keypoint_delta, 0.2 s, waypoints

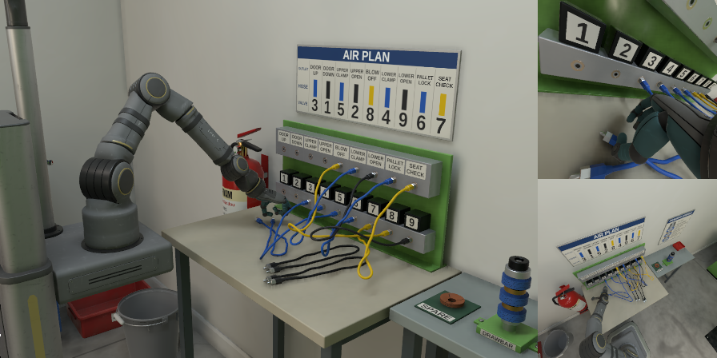R 24 553 1483, 8 95 30, 99 -5 -11, 13, tips 14 22 90, 14 57 91, 5 37 62. Base. Camera 1426, 0 28 96, 100 0 0

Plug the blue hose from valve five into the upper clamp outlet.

R503510501480499496471506496t500500500i500501500m500500500 B500500500
